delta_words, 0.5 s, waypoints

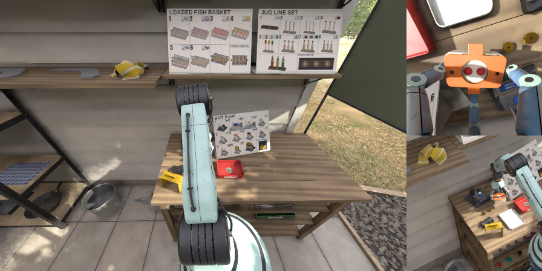R 8 639 685, 0 100 0, -72 0 70, 78, tips 0 -57 147, 45 30 146, -27 15 144. Base. Head -90 38. Camera 718, 0 61 79, 100 0 0

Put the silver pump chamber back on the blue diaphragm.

R left 18 up 87 away 19 ccw 4 close 15t499516499i487478497m500500500 B500500500
